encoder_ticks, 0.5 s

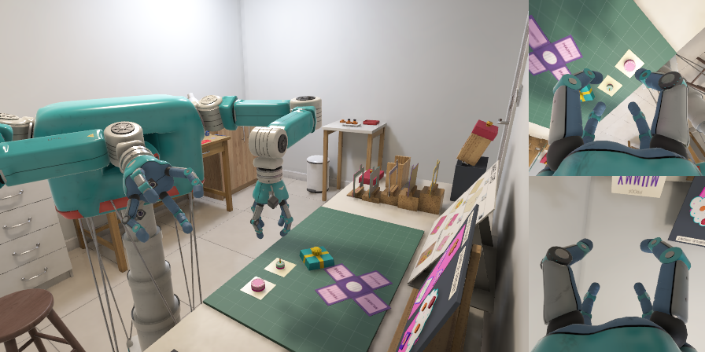R joints 86 32 -70 103 20 -83 29, 594 -27 374, 94 9 -33, 10 85 51, 85, tips 0 -50 123, 49 0 123, 0 49 123, -49 0 123. L joints 76 60 -72 105 -90 86 -12, 453 239 202, 0 0 -100, 28 -96 0, 61, tips 0 41 123, 34 0 122, 0 -34 122, -34 0 122. Torso joints 482. Camera 1042 -126 579, -81 48 -33, 52 85 -4
3026,2416,1247,3224,2277,1101,2372,85,0,-50,123,49,0,123,0,49,123,-49,0,123,2913,2727,1234,3247,1021,3025,1907,61,0,41,123,34,0,122,0,-34,122,-34,0,122,482

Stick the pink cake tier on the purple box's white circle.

2982,2399,1201,3240,1869,1090,2585,86,0,-49,123,50,0,123,0,50,123,-50,0,123,2841,2675,1189,3258,920,2961,2038,61,0,37,123,37,0,123,0,-37,123,-37,0,123,481
